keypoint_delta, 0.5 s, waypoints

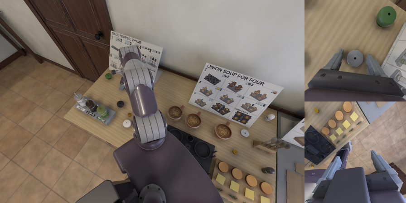R 436 516 -169, 1 100 -1, 57 -1 -82, 94. L -233 810 619, -41 91 6, 13 -1 99, 70. Base. Head 55 60. Camera 1690, 0 87 50, 100 0 0

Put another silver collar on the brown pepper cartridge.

R500500500 L500500500495499467504499535 B500500500 E499500
